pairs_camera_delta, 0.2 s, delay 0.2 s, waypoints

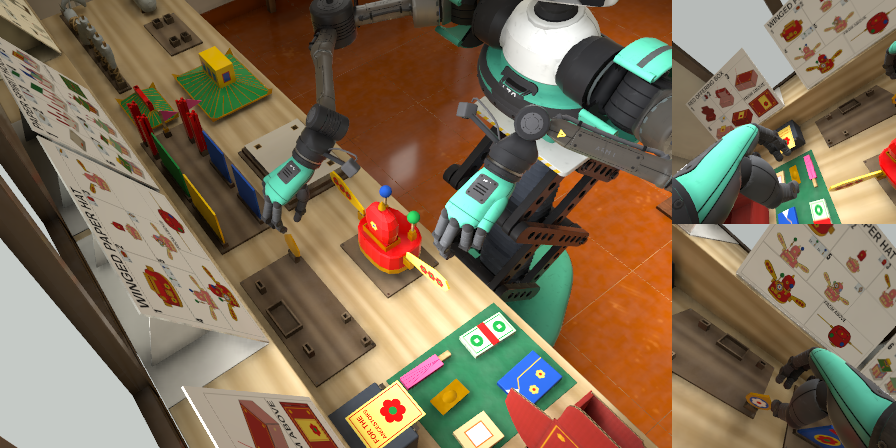R -94 -6 1191, -1 65 76, -81 44 -39, 22, tips 15 28 125, 24 65 125, 6 65 125, -10 40 66, -21 39 60. L 197 25 963, 1 66 75, 74 -51 44, 37, tips 15 -21 125, 24 -73 126, 6 -72 125, -10 -40 66, -21 -39 59. Base. Camera 1057, -5 -62 -79

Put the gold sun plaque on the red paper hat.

R: position x=+0 y=+8 z=+7 rotation rx=-0.3 ry=-0.1 rz=+0.1 grip=+1 thumb thumb_x=+0 thumb_y=+1 thumb_z=+0 index index_x=+0 index_y=+0 index_z=+0 ring ring_x=+0 ring_y=-1 ring_z=-1 little little_x=+1 little_y=+1 little_z=-1 | L: position x=+28 y=+57 z=-58 rotation rx=+0.9 ry=+3.2 rz=+3.5 grip=+1 thumb thumb_x=+0 thumb_y=+0 thumb_z=+0 index index_x=+0 index_y=+0 index_z=+0 middle middle_x=+0 middle_y=+0 middle_z=+0 ring ring_x=+0 ring_y=+0 ring_z=+1 little little_x=+0 little_y=+0 little_z=+0 | base forward=+0 left=+0 turn_left=+0.0
